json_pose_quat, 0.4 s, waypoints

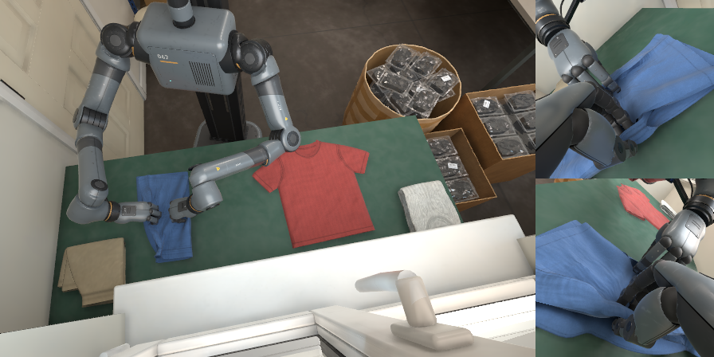R 579 -89 18, -1 4 -100, -25 97 4, 12, tips 17 35 123, 25 65 125, 6 62 124, -13 57 121. L 551 37 19, 1 -4 -100, -25 97 -4, 11, tips 17 -34 123, 25 -63 124, 6 -61 124, -13 -57 121. Base. Camera 768 350 974, -37 -4 -93, -13 99 1
{"right": {"position": [0.579, -0.089, 0.018], "rotation": [0.004, 0.126, -0.992, -0.019], "gripper": 0.012, "thumb": [0.017, 0.035, 0.123], "index": [0.025, 0.065, 0.125], "middle": [0.006, 0.062, 0.124], "ring": [-0.013, 0.057, 0.121]}, "left": {"position": [0.551, 0.037, 0.019], "rotation": [0.002, -0.125, 0.992, -0.021], "gripper": 0.011, "thumb": [0.017, -0.034, 0.123], "index": [0.025, -0.063, 0.124], "middle": [0.006, -0.061, 0.124], "ring": [-0.013, -0.057, 0.121]}, "base": [0.000, 0.000, 0.000]}

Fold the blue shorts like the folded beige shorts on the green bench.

{"right": {"position": [0.580, -0.094, 0.016], "rotation": [0.010, 0.125, -0.992, -0.026], "gripper": 0.040, "thumb": [0.017, 0.017, 0.124], "index": [0.026, 0.077, 0.124], "middle": [0.006, 0.077, 0.125], "ring": [-0.015, 0.075, 0.121]}, "left": {"position": [0.551, 0.038, 0.013], "rotation": [0.000, -0.125, 0.992, -0.014], "index": [0.025, -0.061, 0.124], "middle": [0.006, -0.061, 0.125], "ring": [-0.014, -0.057, 0.121]}}
